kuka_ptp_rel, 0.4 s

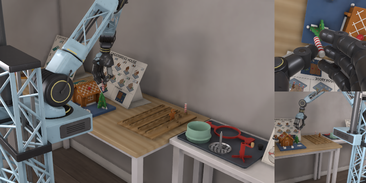R joints -5 43 44 102 -31 45 -43, 585 436 200, -3 12 -99, -26 96 13, 7, tips 0 -15 175, 30 7 177, 0 15 179, -30 7 177. Torso joints 577. Camera -539 -1314 908, 58 73 -35, 79 -62 1

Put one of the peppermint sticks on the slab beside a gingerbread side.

PTP_REL {A1 -7.57, A2 -0.77, A3 0.77, A4 -1.37, A5 0.91, A6 1.06, A7 4.91}
GRIP(0.0)
